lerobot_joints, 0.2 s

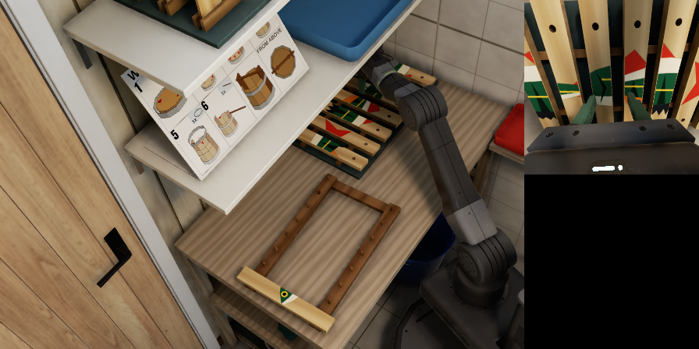R joints 6 55 31 4 91 152, 759 -116 82, 4 6 -100, -37 93 4, 57. Torso joints 297. Base. Camera -420 772 1604, 56 -21 -80, -52 -84 -14
{"j1.pos": 6.2, "j2.pos": 55.4, "j3.pos": 30.8, "j4.pos": 4.1, "j5.pos": 91.4, "j6.pos": 152.3, "grip.pos": 52, "t1.pos": 296.8, "forward.pos": 0.0, "left.pos": 0.0, "turn_left.pos": 0.0}

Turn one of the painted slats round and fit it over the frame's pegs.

{"j1.pos": 5.7, "j2.pos": 60.0, "j3.pos": 23.4, "j4.pos": 1.0, "j5.pos": 95.5, "j6.pos": 154.4, "grip.pos": 52, "t1.pos": 296.9, "forward.pos": -0.1, "left.pos": 0.0, "turn_left.pos": 0.0}
